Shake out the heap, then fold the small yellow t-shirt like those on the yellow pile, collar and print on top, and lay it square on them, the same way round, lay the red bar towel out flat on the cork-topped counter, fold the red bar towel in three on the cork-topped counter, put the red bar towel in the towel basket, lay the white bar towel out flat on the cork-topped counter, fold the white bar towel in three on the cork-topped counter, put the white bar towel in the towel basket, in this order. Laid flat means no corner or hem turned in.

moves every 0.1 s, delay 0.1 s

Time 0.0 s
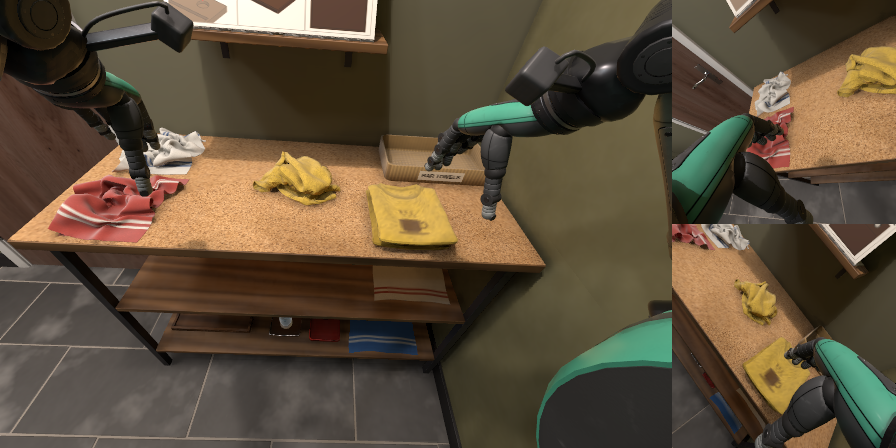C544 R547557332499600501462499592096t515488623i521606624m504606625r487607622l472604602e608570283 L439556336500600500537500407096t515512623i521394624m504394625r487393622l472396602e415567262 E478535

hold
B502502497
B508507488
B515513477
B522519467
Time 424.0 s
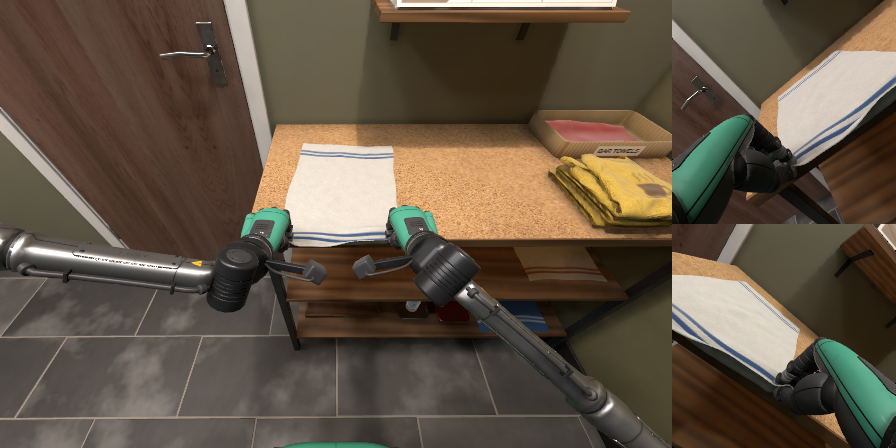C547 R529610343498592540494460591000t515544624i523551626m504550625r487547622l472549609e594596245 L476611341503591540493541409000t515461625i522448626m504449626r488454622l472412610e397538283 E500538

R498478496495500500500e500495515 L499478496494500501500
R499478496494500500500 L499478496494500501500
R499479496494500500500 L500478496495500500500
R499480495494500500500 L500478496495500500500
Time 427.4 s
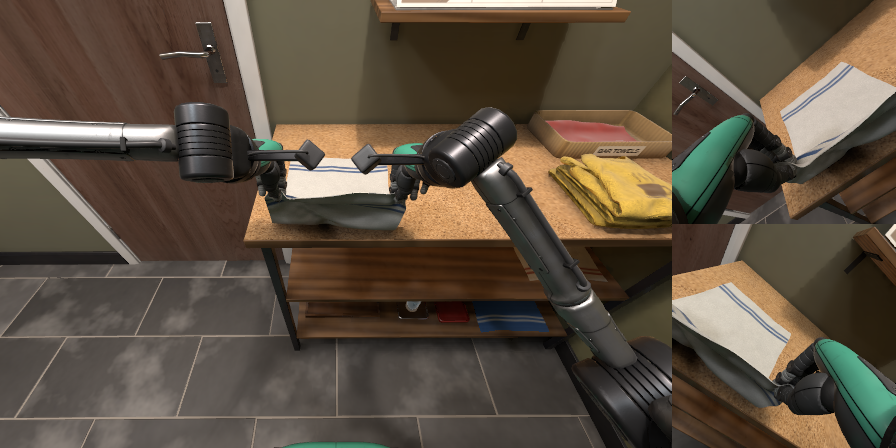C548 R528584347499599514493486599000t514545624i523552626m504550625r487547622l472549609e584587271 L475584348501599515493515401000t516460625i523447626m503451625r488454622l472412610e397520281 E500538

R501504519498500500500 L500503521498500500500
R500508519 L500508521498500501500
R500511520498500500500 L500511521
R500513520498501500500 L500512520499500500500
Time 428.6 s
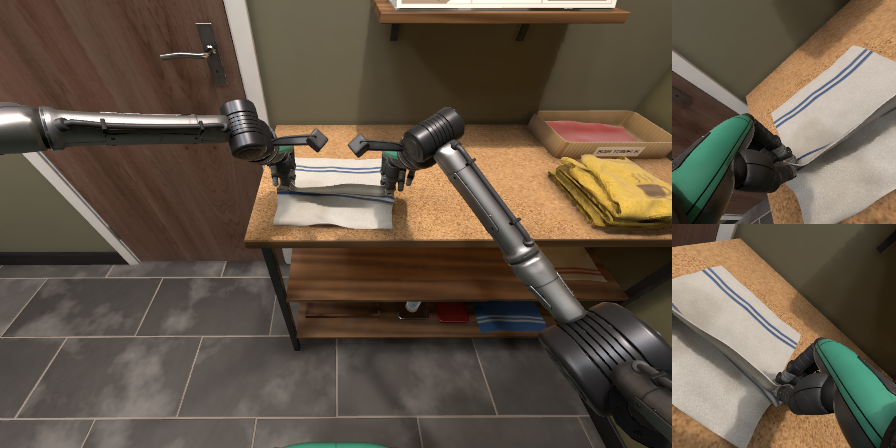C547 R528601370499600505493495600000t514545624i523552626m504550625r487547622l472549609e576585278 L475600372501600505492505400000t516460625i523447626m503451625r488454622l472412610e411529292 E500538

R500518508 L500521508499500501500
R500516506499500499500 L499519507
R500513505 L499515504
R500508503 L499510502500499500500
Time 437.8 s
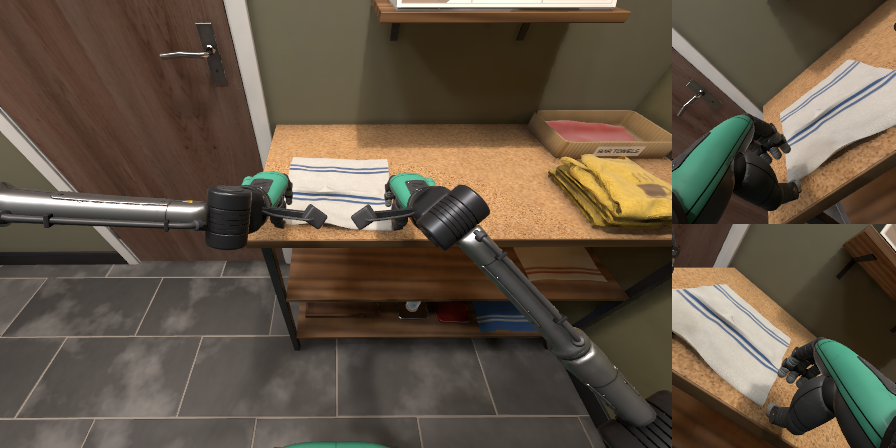C547 R528599349497595532494467594036t515521624i521572625m504572625r487572622l473574609e589594256 L475599350502595533493533406036t515478625i521428625m504428625r488428622l473426610e397532282 E500538

R498502501502500500500t500487500i500513500m500513500r500513500l500514500 L498501500502500500500t500513500i500487500m500487500r500488500l500486500
R497503501503500500500t500489500r500511500 L497503500503500500500t500517500i500484500m500484500r500486500l500485498
R496504502504500500500i500506500 L497505501504500500500t500515500i500486500m500486500r500486500l500489497
R496505502504500500500 L497506501504500500500
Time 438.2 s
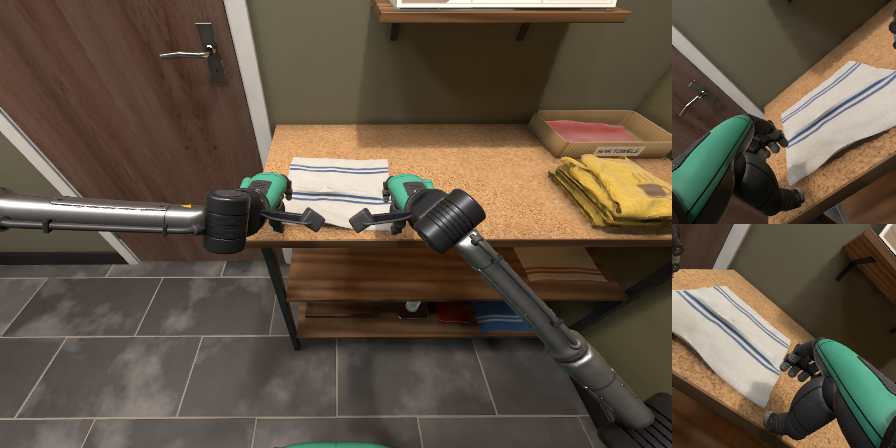C547 R527600349497593536494464593061t515509625i521585625m504585625r487586622l473589609e588595255 L474600350503593536494536407067t515494625i521412626m504412625r488413622l472409609e396534282 E500538

R497506501503500500500 L497506501503500500500
R497506501503500500500 L497506500503500500500
R497506501503500500500 L497507500
R498507501502500500500 L498507500502500500500
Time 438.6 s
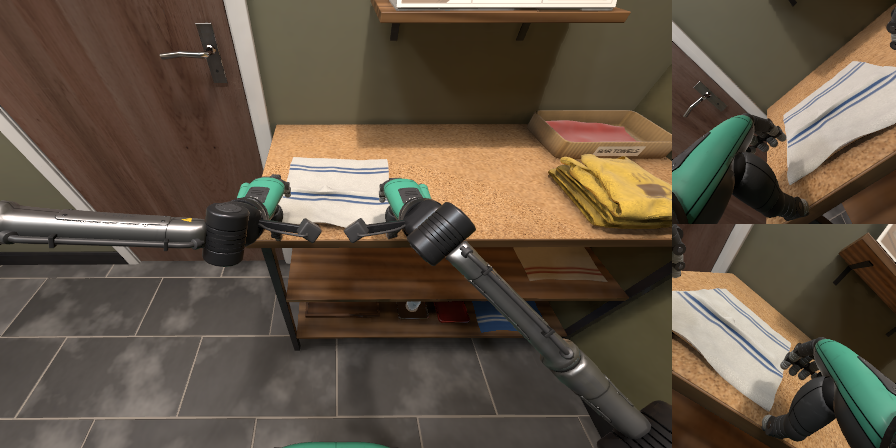C547 R525602350497592540494460592063t515508625i521586625m504586625r487587622l473589609e588596254 L473602351503592540494540409079t515501625i521406626m504406625r488406622l473407608e396536281 E500538

R499507501502500500500 L499507500
R499508500 L499508500
R500508500 L499508500
R500508500 L500509500
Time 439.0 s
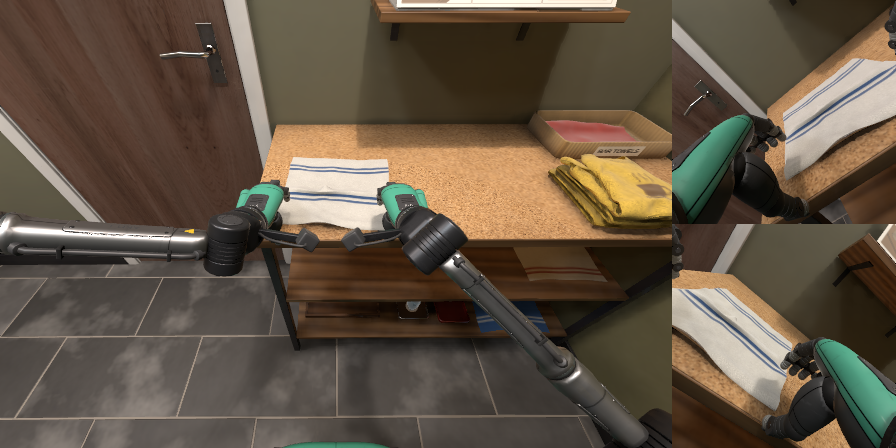C547 R525606351497591542494458590063t515508625i521586625m504586625r487587622l473589609e587597251 L472606351503591542494542409080t515501625i521406626m504406625r488406622l473407608e396539281 E500538

R500509500 L500511500e502503502
R500510500 L500512500e503504502
R500511499 L500511500501500500500e503505502
R500510499 L500511499
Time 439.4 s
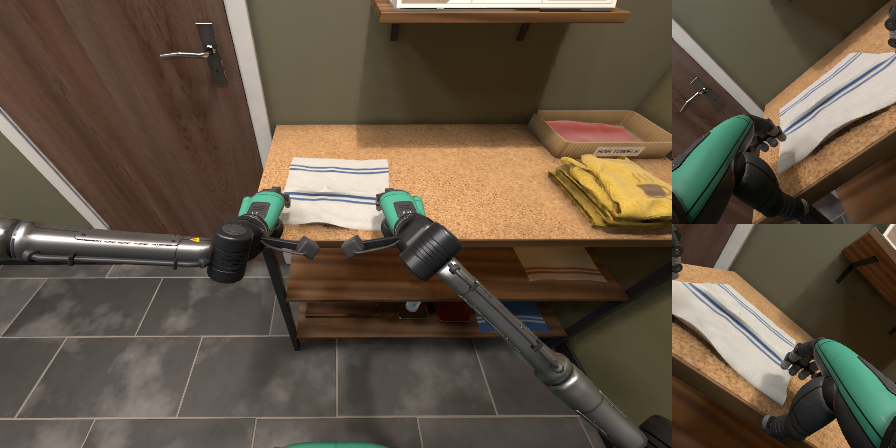C547 R525609351497591542494458590063t515508625i521586625m504586625r487587622l473589609e587598250 L472610351503591542494542409080t515501625i521406626m504406625r488406622l473407608e397540282 E500538

R500510500 L500511499
R500509500 L500509500
R500509500 L500509500
R500506500 L500507500
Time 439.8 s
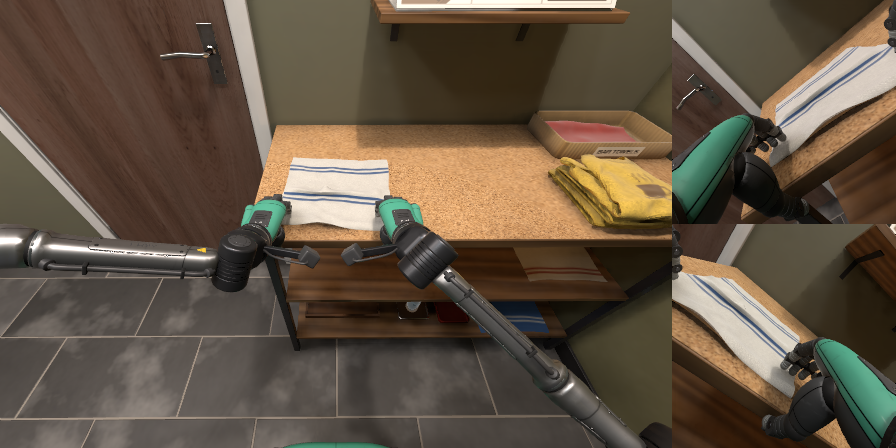C547 R525614351497591542494458590063t515508625i521586625m504586625r487587622l473589609e587599248 L473616351503591542494542410080t515501625i521406626m504406625r488406622l473407608e398544283 E500538

R500504500 L500504500
hold
hold
Rm501500500
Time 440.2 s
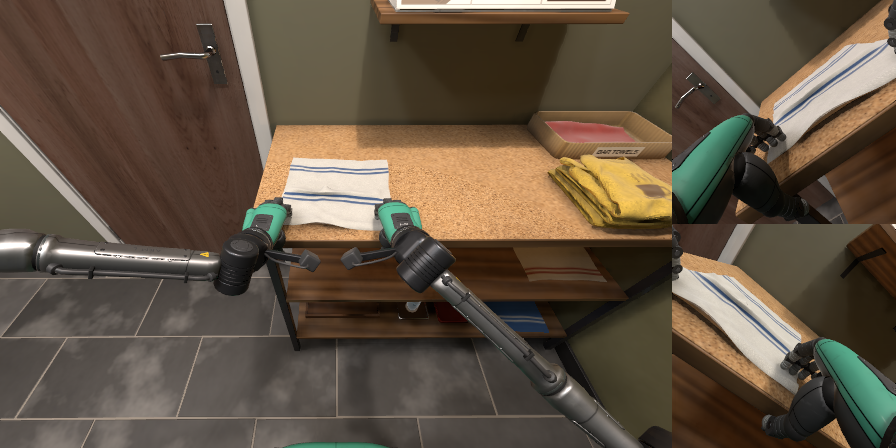C547 R525616351497590543494457590064t515508624i521586625m504587625r487587622l473589609e587599248 L473617351503590543494543410080t515501625i521406626m504405625r488406622l473407608e398544283 E500538

L500501500
Rt500503500i500497500m500497500r500498500l500499500 Lt500498500i500502500m500503500r500501500l500503501
R500501499t500505500i500494500m500495500r500495500l500496500 L500501499t500496500i500504500m500505500r500504500l500505501
R500500497 L500500497t500496500l500506501
R501500496t500504500i500495500m500495500r500495500l500496500 L500499496t500496500i500505500m500505500r500504500l499503500
R501500496t500504500i500495500m500495500r500495500l500496500 L500499496t500496500i500505500m500505500r500504500l499499499
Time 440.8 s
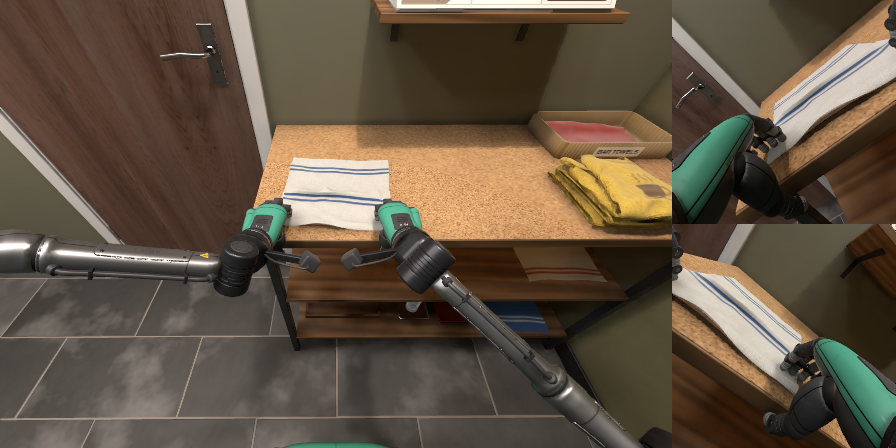C547 R525615350497590543494457590056t515512624i521582625m504585625r487582622l473585609e587599247 L473617350503590543494543410074t515497625i521408625m504408625r488410622l473416611e398544283 E500538

R500499496t500504500i500495500m500495500r500495500l500496500 L500499496t500496500i500505500m500505500r500504500l499497498
R500499497t500504500i500495500m500495500r500495500l500496500 L500499497t500496500i500505500m500505500r500504500l499497498
R500499497t500504500i500495500m500495500r500495500l500496500 L500499497t500496500i500505500m500505500r500504500l499497498
R500499496t500504500i500495500m500495500r500494500l500496500 L500499497t500496500i500505500m500505500r500505500l499494498
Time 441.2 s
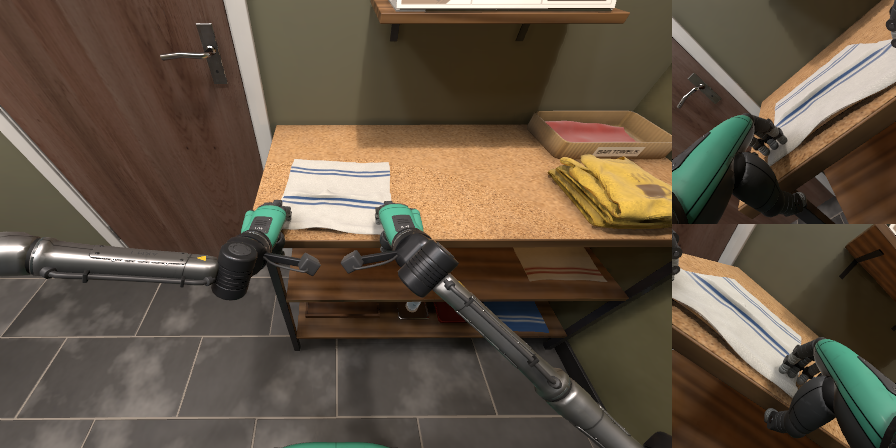C547 R525615349497590543494457590048t515516625i521578625m504581625r487577622l473580609e587599247 L473616349503590543494543410066t515493625i521413625m504411625r488414622l473417611e397544282 E500538

R500499496t500504500i500495500m500495500r500494500l500496500e504498500 L500499496t500496500i500505500m500505500r500505500l499492498
R500499497t500504500i500495500m500495500r500494500l500496500 L500498496t500496500i500505500m500505500r500505500
R500499497t500504500i500495500m500495500r500494500l500496500 L500498497t500496500i500505500m500505500r500505500
R500499497t499504500i500495500m500495500r500494500l500496500 L500499497t500496500i500505500m500505500r500505500
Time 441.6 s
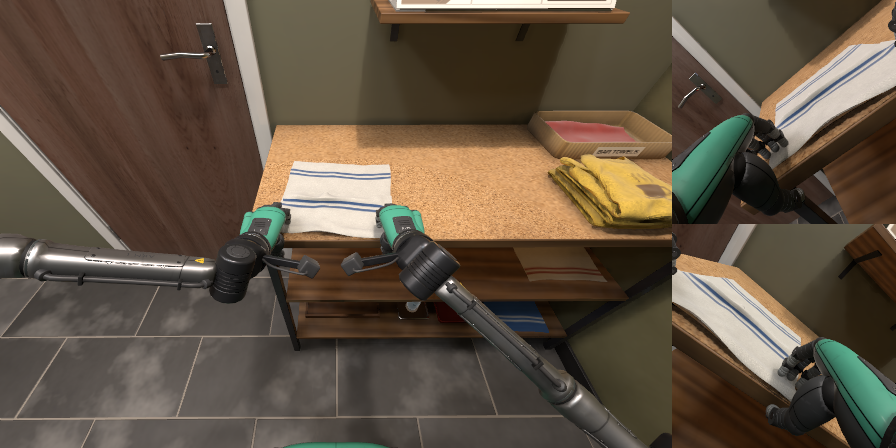C547 R525614347497591542494458590038t516521625i521573625m504575625r487568622l473574609e589598246 L472616347503590542494543410055t515488625i521419625m504417625r488421622l472411609e396544281 E500538

R500499497t499504500i500495500m500495500r500494500l500496500 L500499497t500496500i500505500m500505500r500506500
R500499496t500505500i500494500m500495500r500494500l500496500 L500498497t500496500i500505500m500505500r500506499e500495501
R500498496t500505500i500494500m500494500r500494500l500495500 L500498496t500496500i500505500m500505500r500506499e499496500
R500498497t500505500i500494500m500494500r500494500l500495500 L501498496t500496500i500505500m500505500r500506500
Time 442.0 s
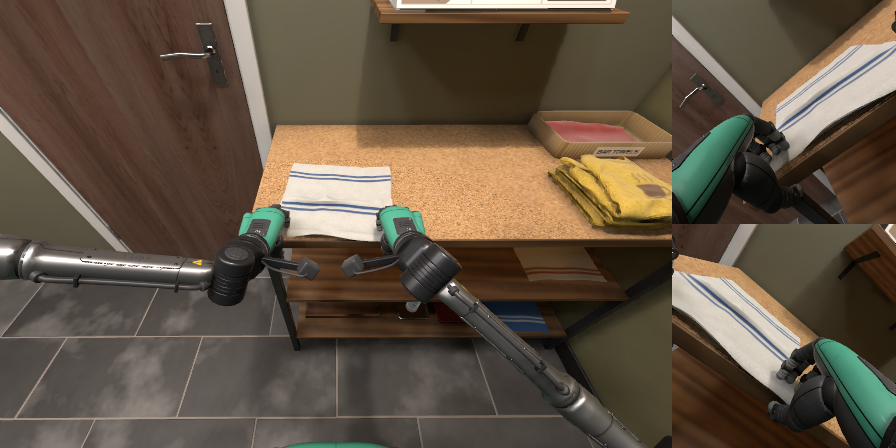C547 R525614346497591542494458590029t515525625i521568626m504571626r487562622l473570609e589598246 L472615346503590542494543410046t515484625i521423625m504421625r488427622l472410609e396543281 E500538

R500499497t500505500i500494500m500494500r500494500l500495500 L500499497t500496500i500505500m500505500
R500499496t500505500i500493500m500494500r500494499l500494500 L500499497t500496500i500505500m500505500r500504500
R500499496t500505500i500493500m500494500r500494499l500494500 L500498497t500496500i500505500m500505500r500505500
R500499497t500505499i500492499m500494499r500494500l500494500 L500498497t500496500i500505500m500505500r500505500
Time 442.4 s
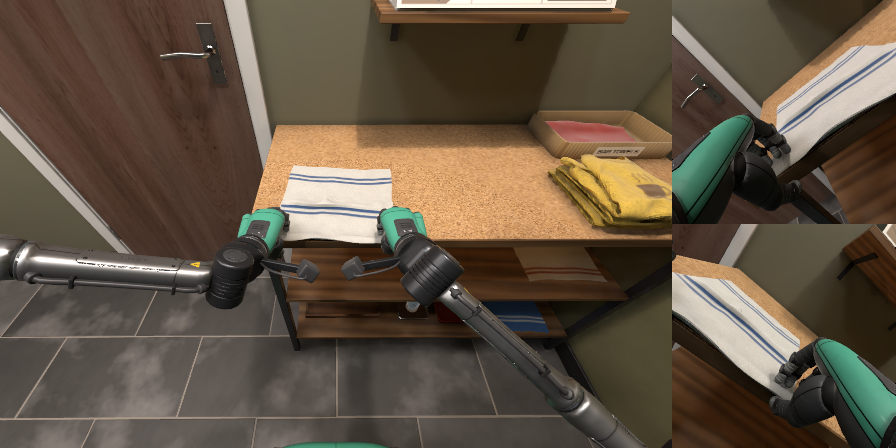C547 R525613345497591542494458590016t515532625i521561626m504565626r487554622l472563609e590598245 L473614345503590542494543410036t515479625i521429625m504427625r488433622l472410609e396543281 E500538

R500499498t500506500i500492499m500493499r500495500l500494500 L500498497t500495500i500505500m500505500r500505500
Ri500492499m500494499l500494500 L500499497t500495500i500505500m500505500r500505500
R500499499t500504500i500493499m500495500l500494500 L500499497t500495500i500506500m500505500r500505500
Rt500507499i500492498m500494499l500494500 L500499497t499495500i500506500m500505500r500505500
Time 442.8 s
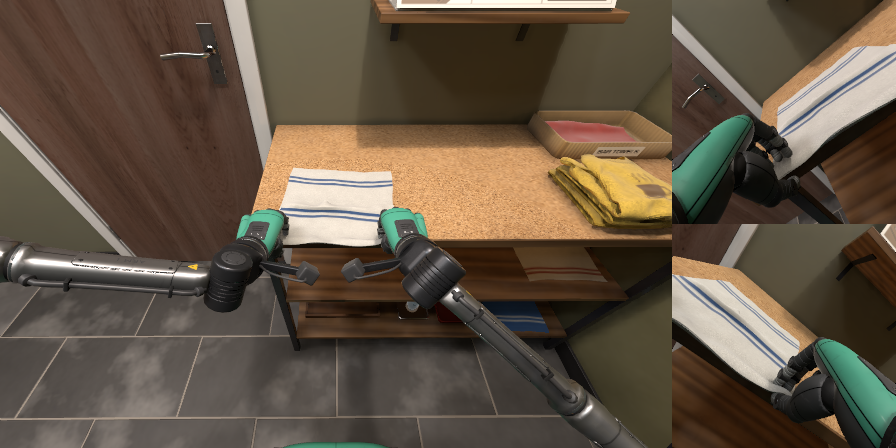C547 R525612344497591542494458590005t515536625i521555627m504558626r487548621l472555610e590598244 L473614343503590542494543410023t516473625i521436626m504433625r488440622l472410609e395543280 E500538

Rt500508499m500494499 L500499497t499495500i500506500m500505500r500505500
Rt500505499i500497499m500493499 L500499498t500495500i500507500m500506500r500505500
Rm500498499 Lt500495500i500507500m500506500r500506500
Rt501518494i499491497m501495497 L500500499t500494499i500509499m500506499r500506500
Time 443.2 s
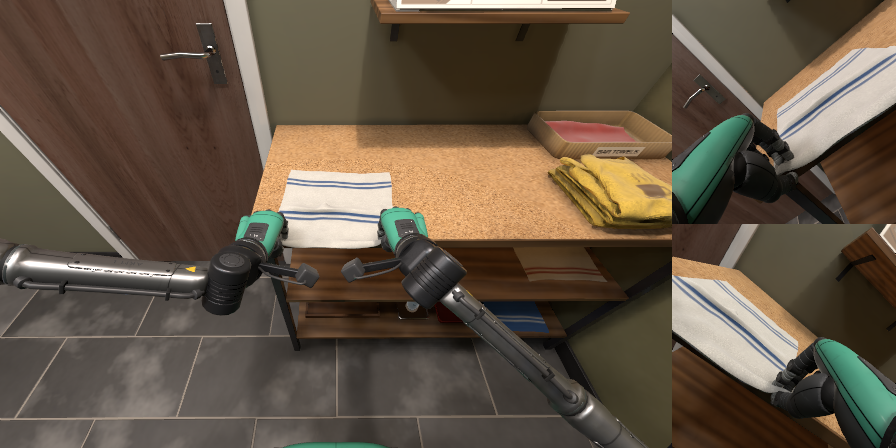C547 R525612343497590542494457590001t515537626i522552626m503555627r487547621l472550610e590598245 L473613342503590543494543410014t515468625i521441627m504439626r488446622l472410609e395543280 E500538

Rt503530487i498484493m501492495 L500500499t500493499i500505498m500507499r500506500
Rt505538481i497479490m501489494 L500500499t500497499m500507499
Rm501490495 Lm500506499
Lm500507499
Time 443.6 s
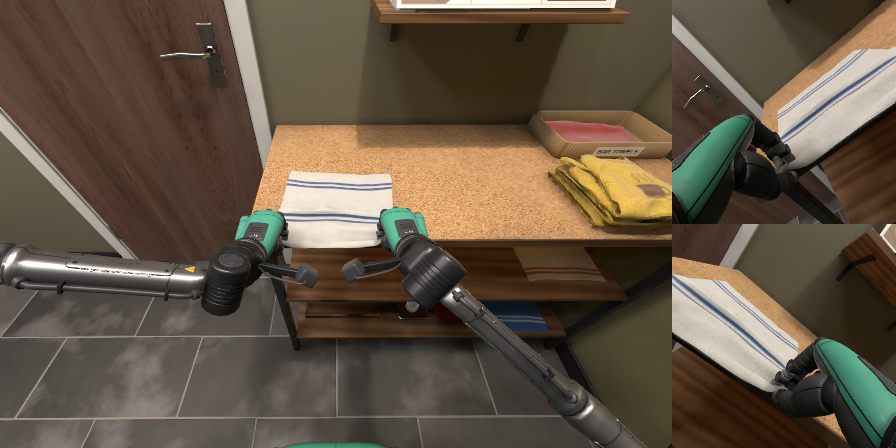C547 R525612343497591542494458590000t515541625i524552626m504553625r487547621l472550610e590598245 L473612342503590543494543410009t514467625i521445626m504443626r488452622l472410609e395543280 E500538

Lt501491498i499504499m501503499r500498500
Rm500491496 Lt502478492i499510496m501506496
Lt504467486i499516493m501509495l500501500
Lt504467484i499516492m501511494
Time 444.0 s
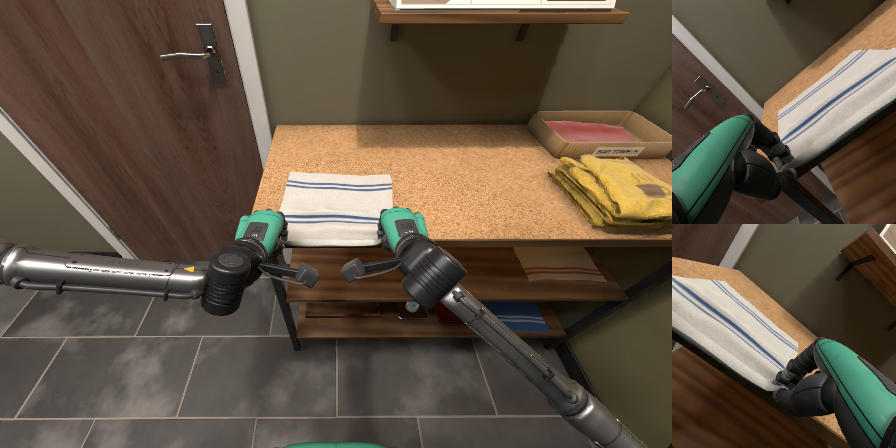C547 R525612343497591542494458590000t515541625i522552626m504553625r487547621l472550610e590598245 L473612342503590543494543410001t516462624i521447625m504445626r488451622l472410609e395543280 E500538

Rt505534482 Lt503470485l500501500
Ll500502501
Li496516493
hold
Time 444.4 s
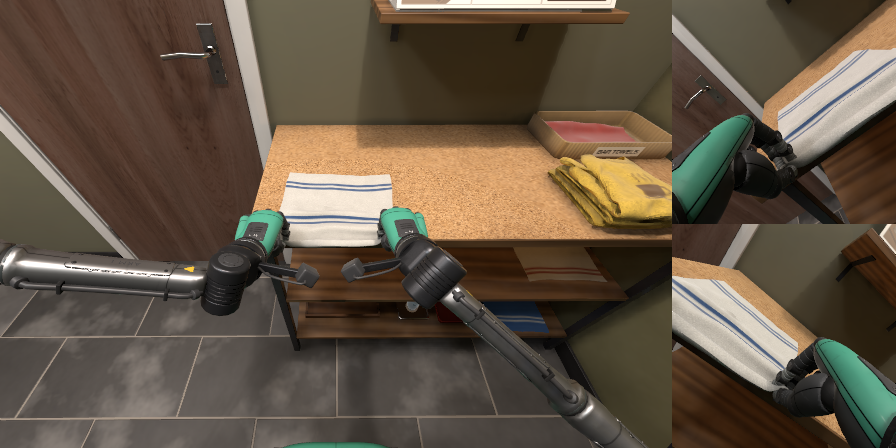C547 R525612343497591542494457590000t515541625i522552626m504553625r487547621l472550610e590598245 L473612342503590543494543410000t518461624i525447625m505446625r488451622l472412610e395543280 E500538

Li494515493l501499500
R501500500 L500501500t501470485i491513494r500501500
R500499500 L500499500
R500496499 L499496499499500500500i495516493
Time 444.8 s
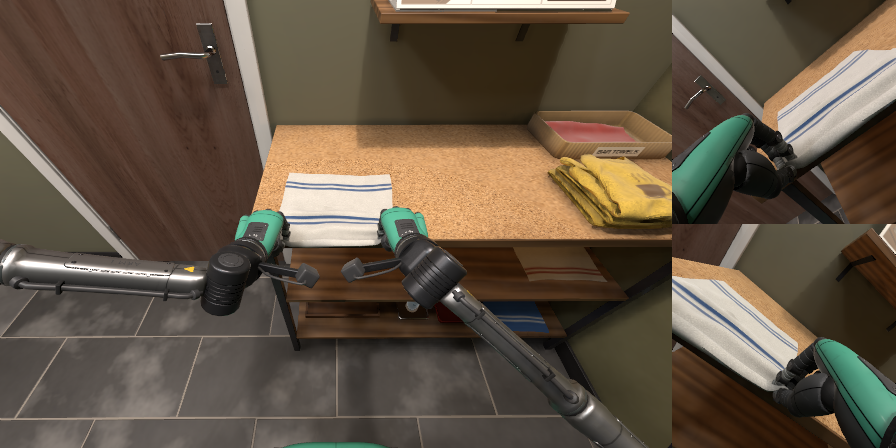C547 R524612343497591542494458590000t515541625i522552626m504553625r487547621l472550610e590598245 L473612342503590542494543410000t514460623i520446625m505446625r488452622l473413610e394542280 E500538

R501492498498500500500 L499492498498500500500t505471485i500518492
R501487497497500500500 L499487497497500500500
R501481496495500500500 L500480496495500500500e496485497
R501477494493500499500 L500477494493500501500e498481498
